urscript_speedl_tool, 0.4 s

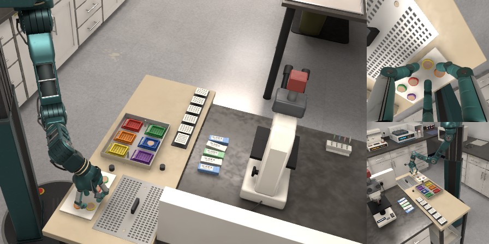R -233 1184 897, 0 100 0, -100 0 -2, 42, tips 0 -29 152, 25 15 153, -25 14 152. Base. Camera 2136, 5 66 75, 100 -8 0

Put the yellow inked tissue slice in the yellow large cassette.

speedl(in_tool([-0.001, 0.001, 0.032, 0.00, 0.00, 0.02]), a=5)
rq_move(183)
set_thumb([0.000, 0.000, 0.000])
set_index([0.000, 0.000, 0.000])
set_middle([0.000, 0.000, 0.000])
set_base([0.000, 0.000, 0.000])
